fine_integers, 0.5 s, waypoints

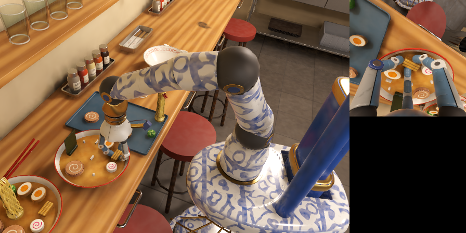R 463 39 963, -1 0 -100, 29 96 -1, 23, tips 0 -19 146, 18 10 147, -16 9 147. Base. Camera 324 642 1721, -3 -72 -69, -99 -7 11
46332,3883,96339,-4654,-30938,101,2304,0,-1937,14615,1819,1010,14677,-1609,889,14690,0,0,0

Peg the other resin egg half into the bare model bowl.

46309,3803,97863,-4654,-30937,108,4698,0,-3089,14618,2785,1577,14584,-2805,1652,14589,7,-13,0
